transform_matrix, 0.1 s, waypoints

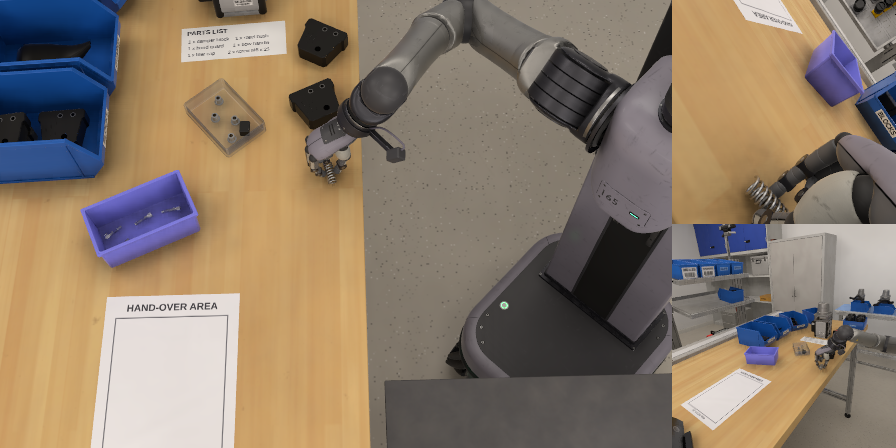R 353 -398 13, 0 0 -100, 84 -55 0, 5, tips 13 26 105, 13 51 106, 6 37 62, -9 34 55. Camera 823 156 1278, -29 -34 -90, -70 72 -5
matrix: 0.545 0.838 -0.001 0.353 0.838 -0.545 0.004 -0.398 0.003 -0.003 -1.000 0.013; gripper: 0.005; thumb: 0.013 0.026 0.105; index: 0.013 0.051 0.106; middle: 0.006 0.037 0.062; ring: -0.009 0.034 0.055

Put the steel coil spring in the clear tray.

matrix: 0.545 0.838 -0.001 0.353 0.838 -0.545 0.004 -0.398 0.003 -0.003 -1.000 0.017; gripper: 0.001; thumb: 0.014 0.037 0.101; index: 0.015 0.041 0.101; middle: 0.006 0.037 0.059; ring: -0.009 0.034 0.053
